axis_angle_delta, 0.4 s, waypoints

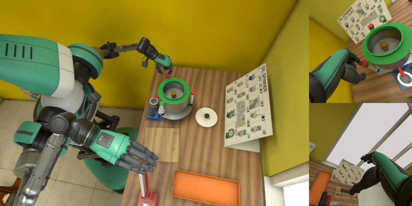R 452 -218 571, 49 -9 -87, 85 -15 50, 96, tips 15 -12 123, 21 106 124, 4 106 125, -13 107 122, -28 104 102. L 406 353 230, 0 0 -100, -99 -11 0, 15, tips 14 -26 124, 15 -68 125, 6 -43 74, -10 -40 66, -21 -39 59. Base. Camera 574 -343 1129, -18 47 -86, 97 22 -8

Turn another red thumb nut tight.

right position: 0.0 -0.1 0.0
left position: 1.5 -3.1 0.1; rotation: 0.62 0.78 -0.08 0.2; gripper: 1.5; thumb: 0.1 0.0 0.0; index: 0.0 0.2 0.0; middle: 0.0 0.0 0.0; ring: 0.0 0.0 0.0; little: 0.0 0.0 0.0
base: 0.0 0.0 0.0
